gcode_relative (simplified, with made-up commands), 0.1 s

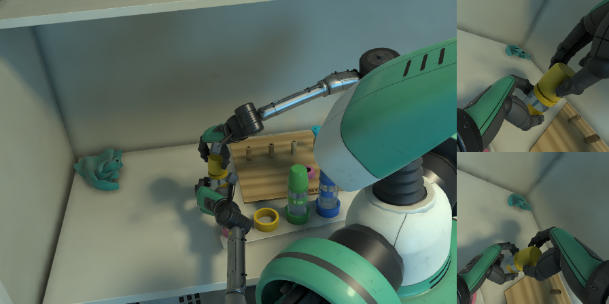R 580 -152 162, 14 -12 -98, 99 2 14, 40, tips 15 18 124, 24 72 126, 6 74 125, -10 42 56, -22 42 51. L 589 -161 68, 40 -86 -33, -91 -42 0, 44, tips 16 -15 124, 25 -72 125, 7 -75 125, -10 -43 56, -22 -42 51. Base. Camera -126 545 883, 56 -60 -57, -76 -65 -6

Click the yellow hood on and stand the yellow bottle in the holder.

T1 G91 G1 X1.0 Y-1.1 Z-0.2 A0.4 B0.3 C0.0 S24.5
T2 G91 G1 X0.0 Y0.0 Z0.0 A0.0 B0.0 C0.0 S29.3
